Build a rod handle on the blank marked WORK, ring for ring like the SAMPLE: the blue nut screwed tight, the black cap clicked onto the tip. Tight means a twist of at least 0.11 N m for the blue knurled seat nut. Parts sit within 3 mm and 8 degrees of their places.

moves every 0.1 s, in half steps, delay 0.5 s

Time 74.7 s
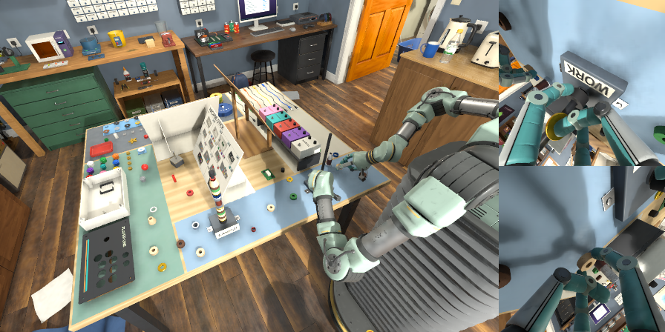C544 R602705454450575542442434548036t500529602i524511649m481511648e683628465 L569706429522576561474565429035t500472602i521490648m477489648e562676324

Li504498499m496498499
Li505497500m495497500
Li507496501m495497501
Li505497501
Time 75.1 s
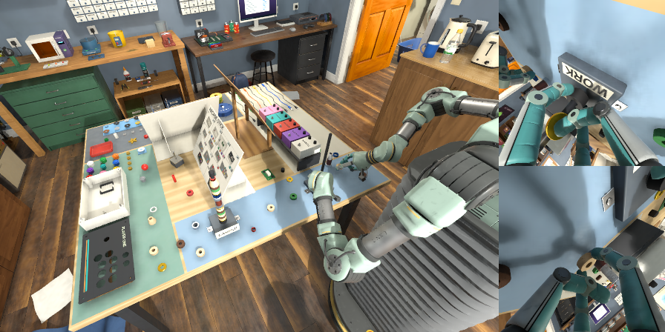C544 R602705454450575542442434548036t500529602i524511649m481511648e683628465 L569706429522576561474565429036t500472602i521489648m477489648e562676324

hold
hold
hold
hold
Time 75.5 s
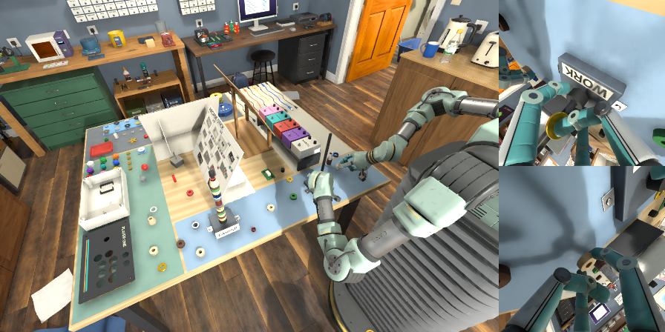C544 R602705454450575542442434548036t500529602i524511649m481511648e683628465 L569706429522576561474565429046t500472602i528486648m471485648e562676324

L502500500
L502502500
L502504500
L504506500
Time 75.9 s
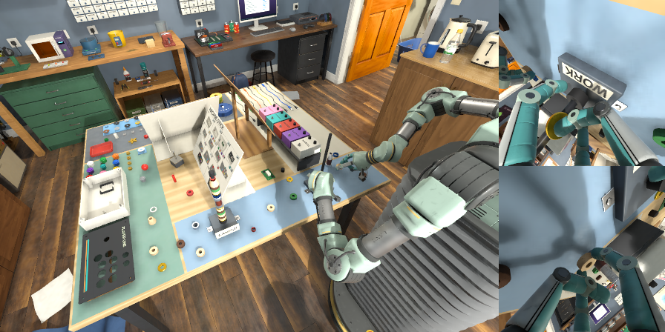C544 R602705454450575542442434548036t500529602i524511649m481511648e683628465 L569706429522576561474565429049t500472602i530484648m469485648e562676324

L504506498
L504504498
L502502500
L502500500
hold
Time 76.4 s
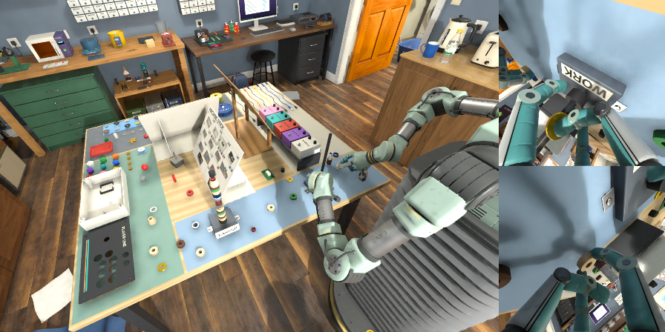C544 R602705454450575542442434548036t500529602i524511649m481511648e683628465 L569707429522576561474565429049t500472603i531484648m469485648e562676324

L502498498
L500498496
hold
L500498496
